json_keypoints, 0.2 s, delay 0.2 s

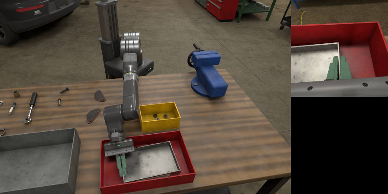R 615 -744 25, 56 -49 -67, -66 -75 0, 4. Camera 911 -994 738, -45 61 -66, 81 59 0
{"arm": {"points": [548.4, -684.8, 105.3, 623.3, -734.7, 25.0, 607.6, -752.6, 25.1]}}

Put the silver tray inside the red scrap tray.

{"arm": {"points": [548.6, -684.7, 105.4, 629.9, -727.0, 24.9, 601.0, -760.0, 25.0]}}
